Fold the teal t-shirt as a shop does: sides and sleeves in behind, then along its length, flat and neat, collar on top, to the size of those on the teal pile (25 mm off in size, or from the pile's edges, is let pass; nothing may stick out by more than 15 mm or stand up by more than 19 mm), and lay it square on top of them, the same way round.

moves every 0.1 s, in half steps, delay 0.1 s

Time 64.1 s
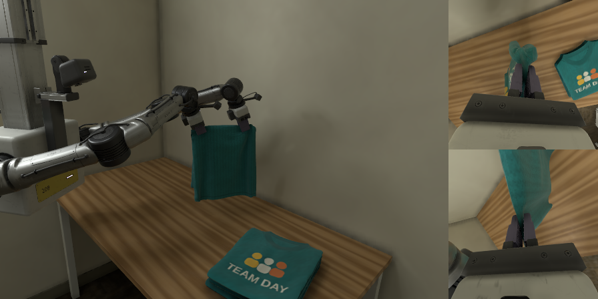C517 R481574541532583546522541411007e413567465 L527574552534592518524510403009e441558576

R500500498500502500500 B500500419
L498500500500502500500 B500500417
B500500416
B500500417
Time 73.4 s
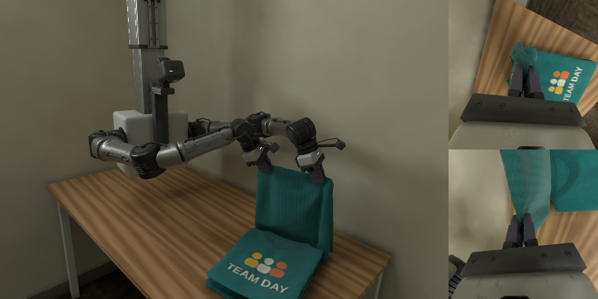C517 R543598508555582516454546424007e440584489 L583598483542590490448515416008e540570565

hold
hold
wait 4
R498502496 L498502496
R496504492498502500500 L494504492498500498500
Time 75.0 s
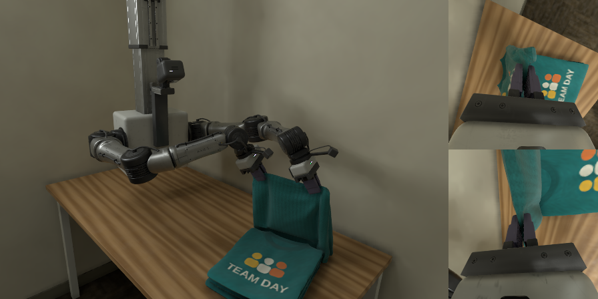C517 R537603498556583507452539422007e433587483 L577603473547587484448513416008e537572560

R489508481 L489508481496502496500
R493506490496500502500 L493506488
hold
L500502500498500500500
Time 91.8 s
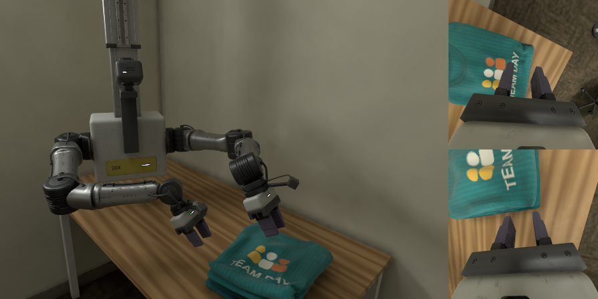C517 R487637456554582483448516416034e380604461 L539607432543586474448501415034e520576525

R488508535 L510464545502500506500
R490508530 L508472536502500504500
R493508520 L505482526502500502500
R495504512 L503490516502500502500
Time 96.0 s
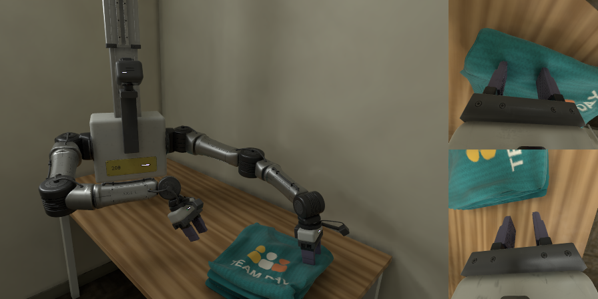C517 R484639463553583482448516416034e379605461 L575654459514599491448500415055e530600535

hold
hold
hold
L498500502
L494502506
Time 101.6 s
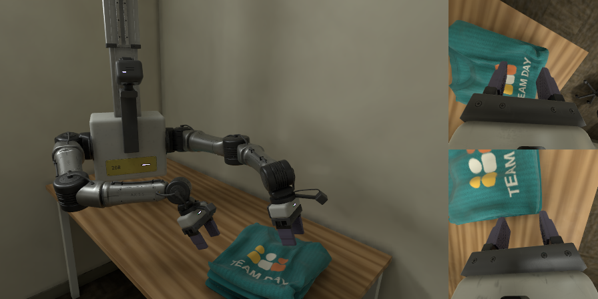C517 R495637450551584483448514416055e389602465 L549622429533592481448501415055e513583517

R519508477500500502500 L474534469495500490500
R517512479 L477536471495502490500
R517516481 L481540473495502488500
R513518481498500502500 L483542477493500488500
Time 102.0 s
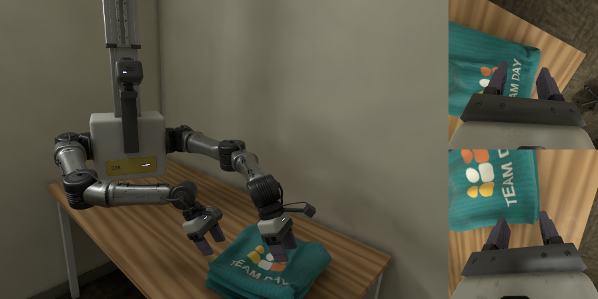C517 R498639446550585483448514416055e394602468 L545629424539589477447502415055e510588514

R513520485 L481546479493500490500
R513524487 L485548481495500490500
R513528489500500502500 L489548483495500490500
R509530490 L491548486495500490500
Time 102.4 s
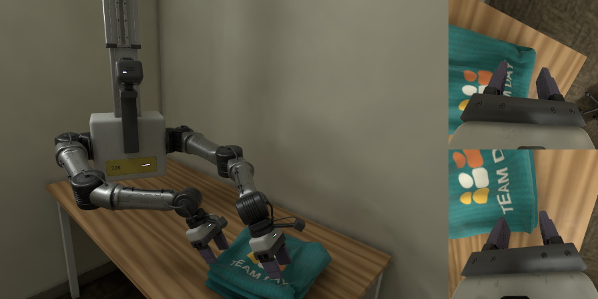C517 R501644443549585483448513416055e399604471 L542639420546585474448502415055e507593512

R506528492 L495544490495500490500
R504526494 L494542492496500492500
R504524496 L496536494496500492500e492512498
R502520498500500502500 L498530496496500494500
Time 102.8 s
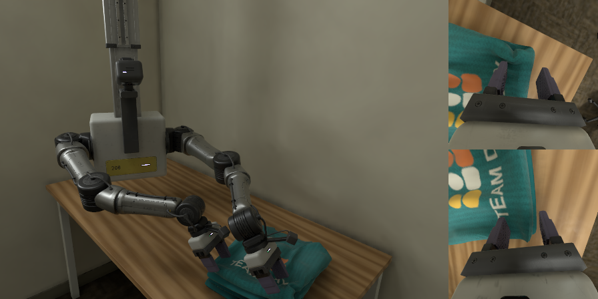C517 R502650441549586483448512416055e401607474 L541648418552580471448503415055e506598511

R502514498 L500520498496500496500
R502510498 L500516498
L500508498500500498500
R500504500 L498504498
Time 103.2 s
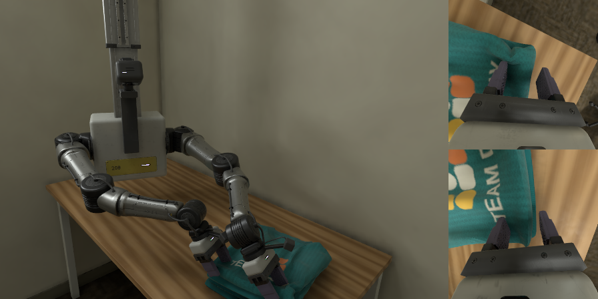C517 R502652441548586483448512416055e402608475 L541651417553579470448503415055e505600511

hold
R500500500
hold
hold
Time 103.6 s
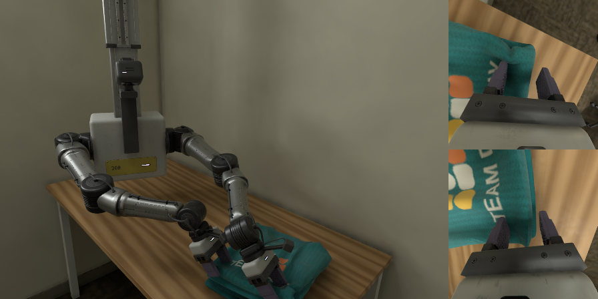C517 R502652441548586483448512416055e402608475 L541651417554579470448503415055e505600511

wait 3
R502500502500500500494 L502500504500500500494
R504500504500500500488 L504500506500500500488
R504500506 L506500506
R504500506500500500482 L504502506500500500482
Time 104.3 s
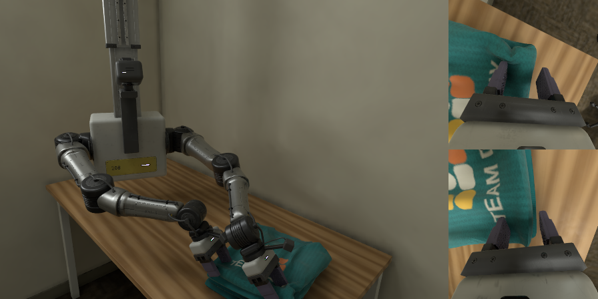C517 R503652442548586483448512416055e403608475 L541651418554579470448503415052e506599512

R504500506 L504502506
R504500508500500500483 L504500506500500500490
R504500508 L504500506
R504500506500500500493 L504500506500500500491
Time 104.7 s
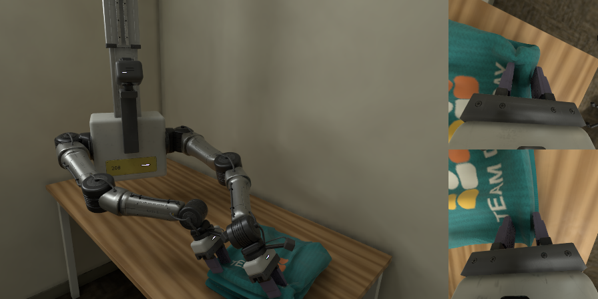C517 R503652443548586483448512416031e403608475 L542651419554579470448503415033e508599513

R504500506 L504500506
R504500506500500500494 L504500506500500500494
R506500508 L504500506
R506500508500500500494 L504500506500500500494
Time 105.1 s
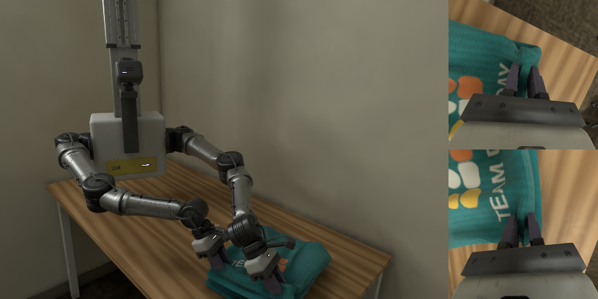C517 R504652444548586482448512416018e404608476 L543651421554579470448503415019e510599515

R504500506 L504502506
R502500506500500500496 L504502506500500500495
R502500506 L504500506
R504500504
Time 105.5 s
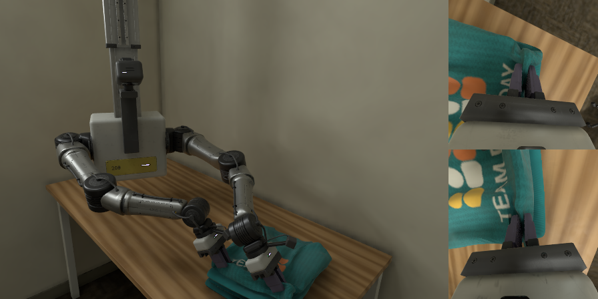C517 R505652446548586482448512416009e404608476 L543651422554579470448503415009e512598516

L502502504
hold
hold
hold
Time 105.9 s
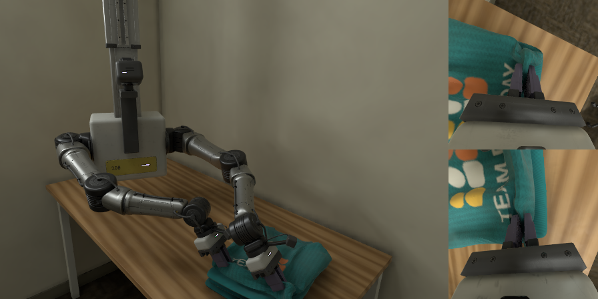C517 R505652446548586482448512416009e404608476 L544651422554579470448503415009e512598516

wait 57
R500498502 L502498500
R500494504 L502494502
R502486504 L502486504
R502478506 L504478508
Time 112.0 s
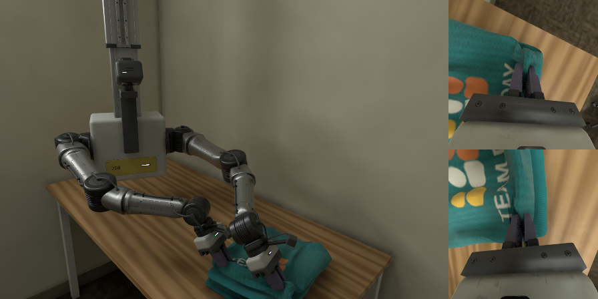C517 R505650447548586482448512416009e404608476 L544650423554579470448503415009e513597517

R503470510 L504470508500500502500
R503462510e500470494 L505462510
R505454514e502468496 L503454514502500502500
R505448514500500502500 L505448516502500502500
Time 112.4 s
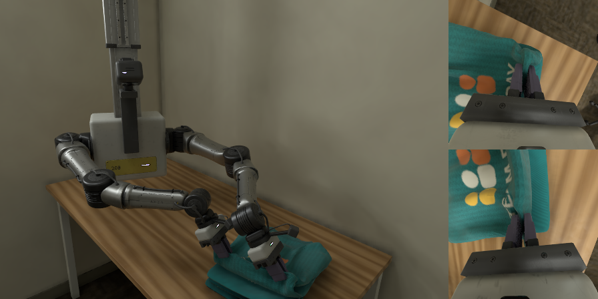C517 R506643449548586482448512416009e404603475 L544642425553579470448503415009e517593520

R507442518 L507440518502500502500
R507436520498500500500 L505438518502500502500
R505434522498500500500 L505434520
R503434522498500502500 L503434520500500504500
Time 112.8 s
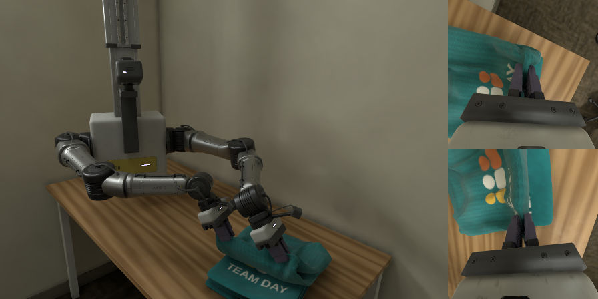C517 R507630453547586481448511416009e405596475 L546629429552580471448503415009e521586524

R503434522 L505434522e519462527
R505434524500498502500 L503432522498500504500e517458527
R503434524500498504500 L501434524498498504500
R499434524498498504500 L499434524498498504500
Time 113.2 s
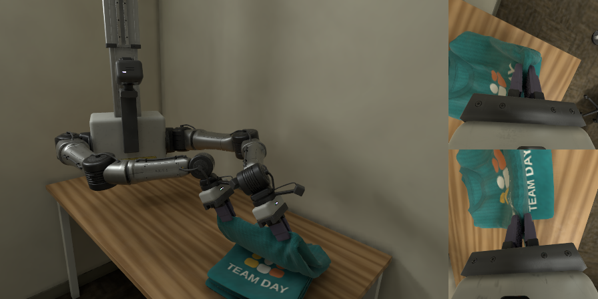C517 R508614459546587481448509415009e406588477 L546614435549582470448500414009e525578530

R495434524e498454504 L497434524498500504500
R493436524500500502500 L493436524498500504500
R489438521500500504500 L489438523
R485440523498498504500 L485440523498498504500
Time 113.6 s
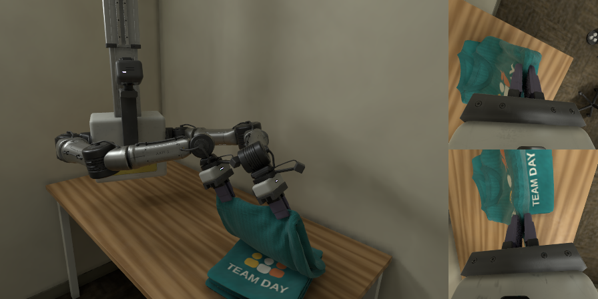C517 R506601464544588481448507415009e406579478 L544600440548582469448497414009e527571535

R479442521 L483442523
R475446519500498502500 L477446523498498504500
R469450516500496504500 L471452521496498504500
R463454514500496504500 L467456520496496504500e501472516
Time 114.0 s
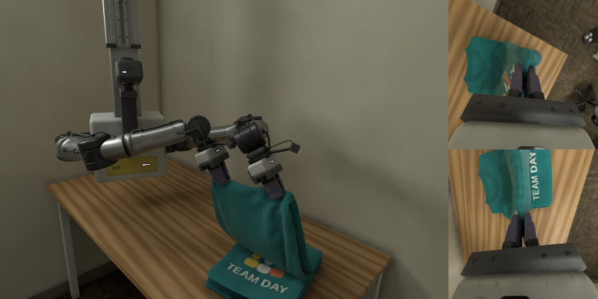C517 R501591467543588481450505414009e403573476 L540590444546583468450494414009e529566539

R457460512500494504500 L461460520496492506500
R451464510500492506500 L455462520494490506500
R446468507500490506500e457478478 L451466518494490506500
R442470507500490504500 L447470517494492506500
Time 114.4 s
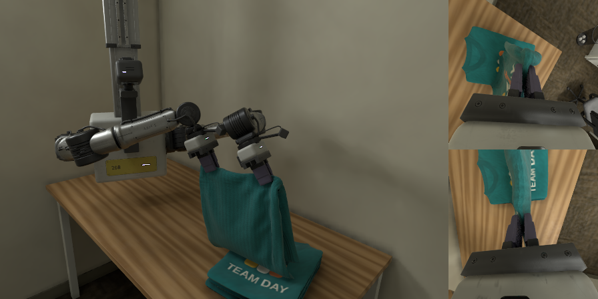C517 R489582470541590483455503411009e395568472 L530581449545583467456488411009e528561541

R438474505500490504500 L443474517494492506500
R434476503500490506500 L439476517494492506500
R430478502500490506500 L435478517494490506500
R428480500502490506500 L435480515494490506500
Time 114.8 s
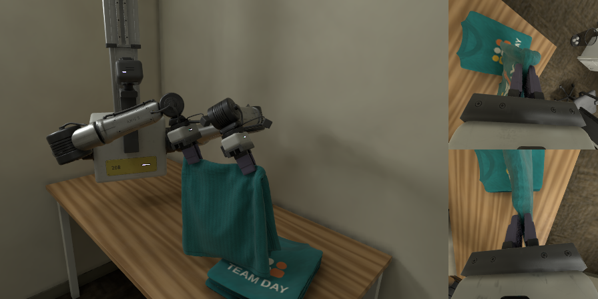C517 R475577470539591485462502408009e384566467 L516577452544583466463482409009e527558542

R430484498502492506500 L435482515494492506500e486480495
R434486499500492504500 L439484513494492504500
R440488501500492504500 L445488511496494504500
R448490499500494504500e457494488 L453490510496494504500
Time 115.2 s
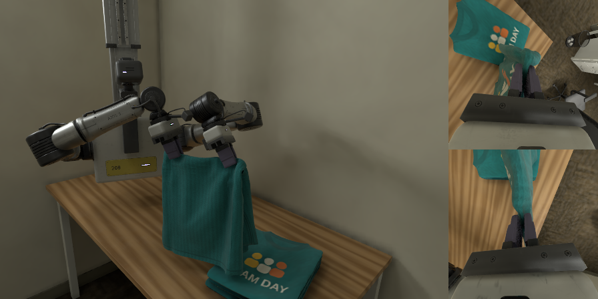C517 R462574470537592488467501406009e373566462 L504574455543583464468477408009e524555540

R460492498502496504500e464492492 L464492508498496504500
R468492498500496502500 L472494507498496502500
R478496499500496502500 L480496503
R486498499 L488496501498498502500
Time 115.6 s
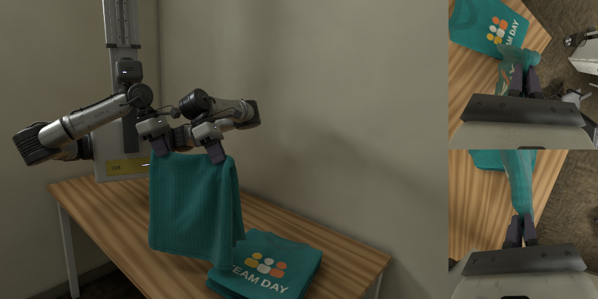C517 R455573470536593489470500405009e367565461 L498572456543583464470475408009e523553539

L496498502
hold
hold
hold
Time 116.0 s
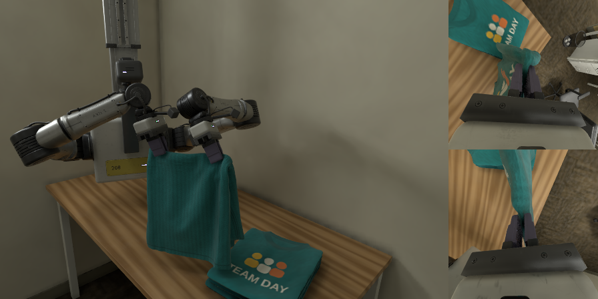C517 R455573470536593489470500405009e366565461 L498572456542583464471475408009e523553539

hold
hold
hold
hold
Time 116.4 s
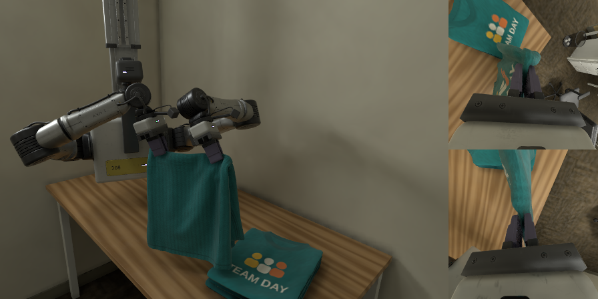C517 R455573470536593489470500405009e366565461 L498572456542583464471475408009e523554539

hold
hold
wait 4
B501497500
B504490500
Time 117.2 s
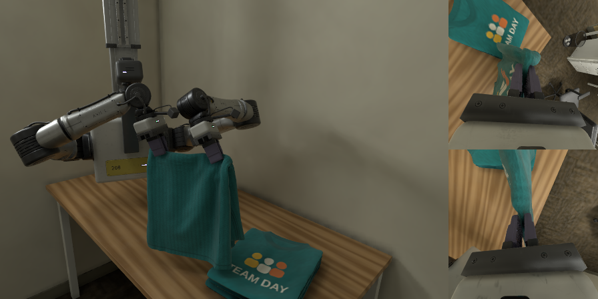C517 R455573470536593489470500405009e366565460 L498572456543583464471475408009e522554539

B508480500
B512470500
B516462500
B520454501
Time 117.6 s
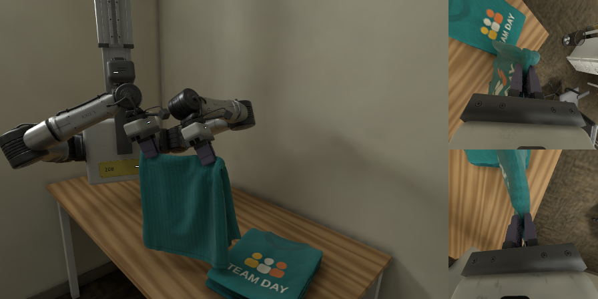C517 R444573460536593489470500405009e357565452 L487572446542583464471475408009e514554531

B522448501
B524442501
L496500498 B526439500
B527437500
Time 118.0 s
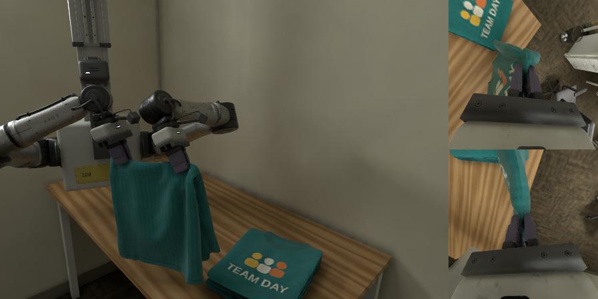C517 R428573444536593489470500405009e339565434 L471573430542583464471475408009e495554513

B527435501
B527436501
B526438501
B524441500
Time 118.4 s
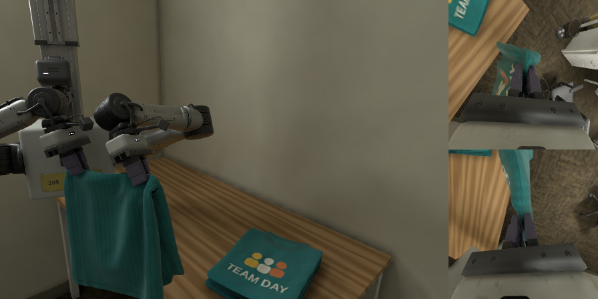C517 R407573423536593489470500405009e318565414 L450572410543583464471475408009e474554493

B522446500
B520452500
B517460501
B514468501
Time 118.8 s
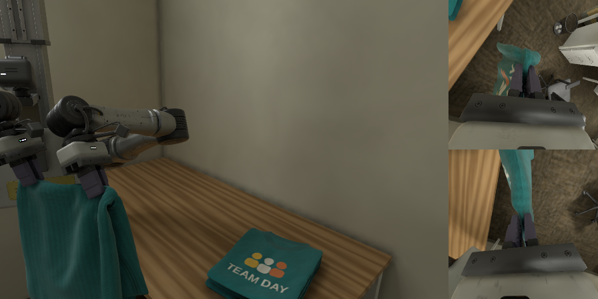C517 R391573408536593489470500405009e302565398 L434572394543583464471475408009e458553477

B510477500
B506486500
R502500504 B502495501
B500499506
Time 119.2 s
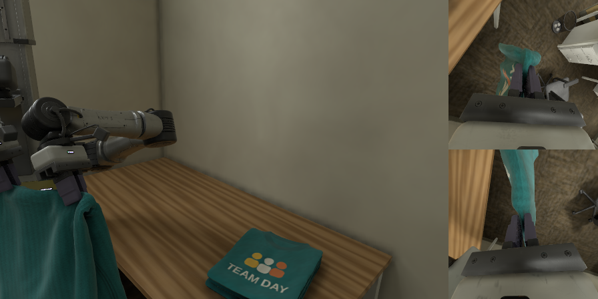C517 R385573402536593489470500405009e297565392 L429572389543583464472475408009e453553472

B499501514
B500500524
B500500534
B500499543
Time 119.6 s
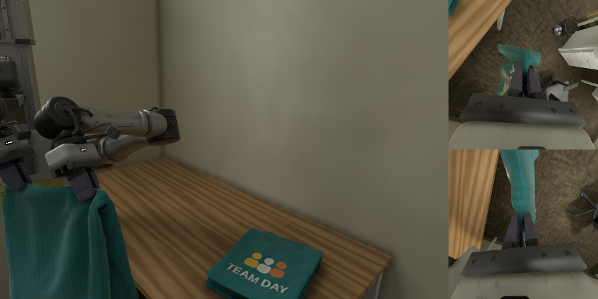C517 R393573407536593491476500403009e305565391 L437572396545583467478475406009e455554481

B500500551
B501500557
B500500564
B500499570
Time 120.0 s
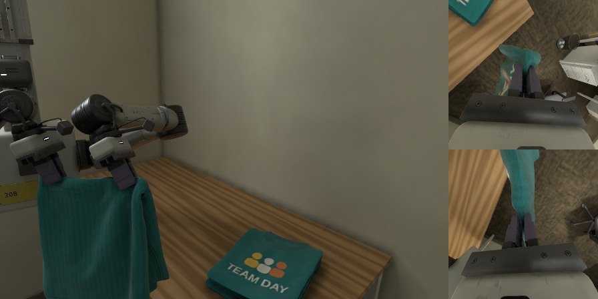C517 R409573419537593497493500400009e325565389 L454572416550583475493475404009e458554502

B500500576
B500500580
B500500582
B500500583
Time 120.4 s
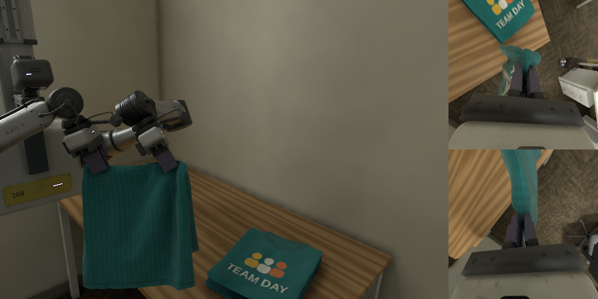C517 R430573444537593507519500402009e353565392 L474572452555583488518475405008e457554532

B500500584
B500500584
B500500583
B500500580
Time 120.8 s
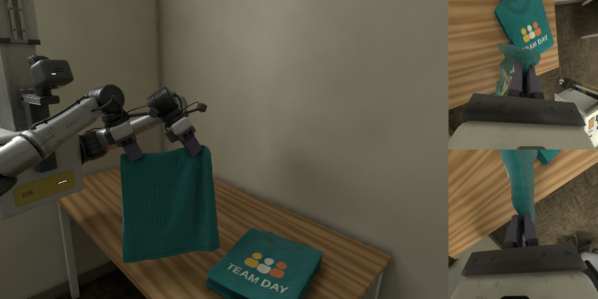C517 R442573467534593515539500408009e381565402 L483572485556583500538475411008e448554564

B500500576
B500500572
B500500566
B500500559
